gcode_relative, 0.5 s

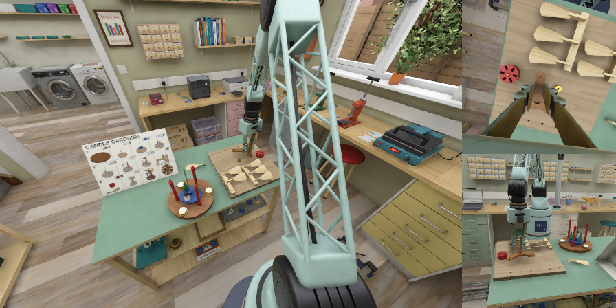R 743 -276 88, 1 0 -100, -12 99 0, 25. Base. Camera 57 174 758, 69 -32 -65, -42 -91 0

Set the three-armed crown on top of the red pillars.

G91 G1 X-17.7 Y113.4 Z69.8 A-0.2 B0.1 C39.2 S16.1
